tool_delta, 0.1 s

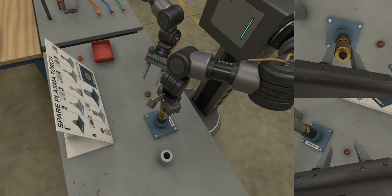R 68 652 520, -33 78 -54, -86 0 52, 56. L 128 662 362, 0 100 0, -34 0 94, 38. Camera 1629, 7 84 54, 100 -8 0

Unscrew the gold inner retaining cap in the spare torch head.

R500500500 L500500499500500478515
